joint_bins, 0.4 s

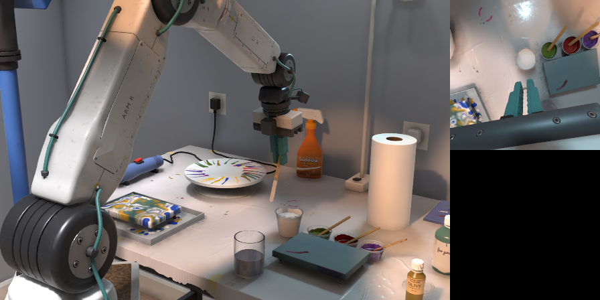R joints -48 29 91 -1 50 7, 689 465 210, 12 10 -99, 67 -75 0, 9. Camera 368 -876 653, 13 95 -29, 99 -14 0

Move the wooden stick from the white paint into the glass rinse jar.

132 88 185 128 111 124 0
